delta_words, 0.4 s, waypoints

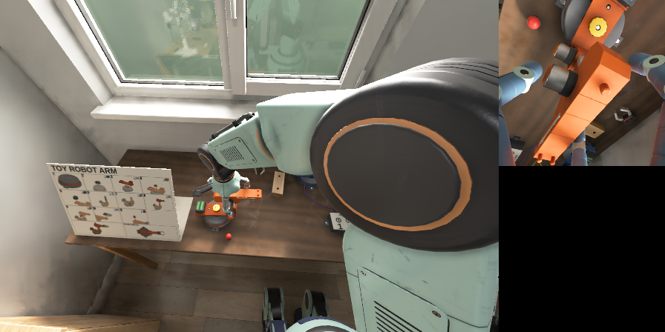R -71 557 313, 0 99 10, 2 -10 99, 104, tips 0 -55 147, 57 27 146, -57 27 146. Base. Camera 724, 0 78 63, 100 0 0

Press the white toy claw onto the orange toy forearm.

R right 0 close 4t500497500i494501500m506502501 B500500500
